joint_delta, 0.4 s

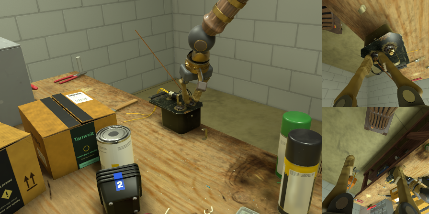R joints 130 11 80 98 128 84 -99, 363 22 379, 0 0 -100, 0 100 0, 100. L joints 119 29 13 83 -12 -27 -60, 566 308 105, 23 -27 -93, 75 66 -1, 15. Torso joints 460. Camera 322 1119 468, 36 -83 -42, -93 -37 -6

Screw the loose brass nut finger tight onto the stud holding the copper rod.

R500498500498500501500500 L550313352612694692881500
